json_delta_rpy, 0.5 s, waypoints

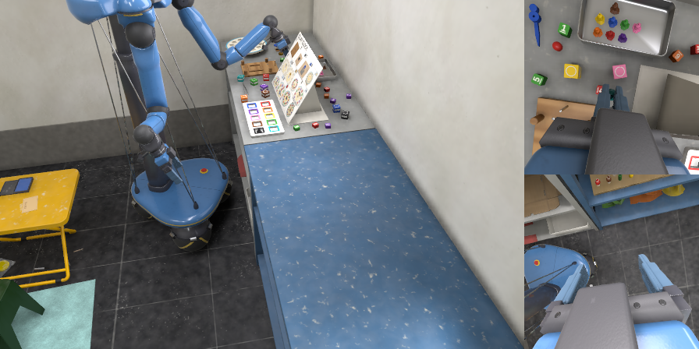R 259 -464 773, 40 16 -90, 38 -93 0, 94. L 538 451 876, 40 17 -90, 39 -92 0, 11. Base. Camera 972 -1713 1884, -21 74 -63, 97 24 -4

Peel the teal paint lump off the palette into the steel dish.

{"right": {"position": {"x": 0.0, "y": 0.0, "z": 0.1}}, "left": {"position": {"x": 98.3, "y": 72.9, "z": -17.0}, "rotation": {"roll": 0.1, "pitch": -0.3, "yaw": 0.0}, "grip": 0.00}}
